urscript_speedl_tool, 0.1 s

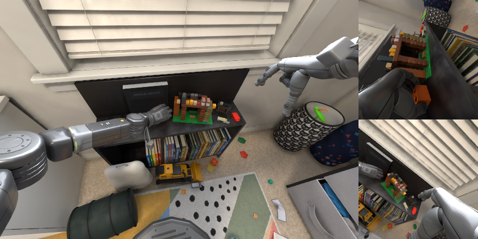R 274 248 281, 0 100 0, -22 0 98, 96, tips 15 -12 123, 23 106 124, 6 106 125, -10 41 66, -21 39 60. L -51 583 453, -8 77 63, -91 21 -37, 39, tips 16 -22 124, 21 -75 125, 4 -77 125, -12 -71 122, -28 -73 109. Camera 629, 6 80 60, 100 -7 0

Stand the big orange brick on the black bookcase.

speedl(in_tool([0.000, 0.000, 0.000, 0.00, 0.00, 0.00]), a=5) # right
rq_move(0) # right
set_thumb([0.000, 0.000, 0.000]) # right
set_index([0.000, 0.000, 0.000]) # right
set_middle([0.000, 0.000, 0.000]) # right
set_ring([0.000, 0.000, 0.000]) # right
set_little([0.000, 0.000, 0.000]) # right
speedl(in_tool([-0.018, 0.172, -0.050, -0.20, -0.11, -0.27]), a=5) # left
rq_move(191) # left
set_thumb([-0.014, 0.009, 0.009]) # left
set_index([0.005, -0.015, 0.008]) # left
set_middle([0.007, -0.011, 0.000]) # left
set_ring([0.000, 0.000, 0.000]) # left
set_little([0.000, 0.000, 0.000]) # left
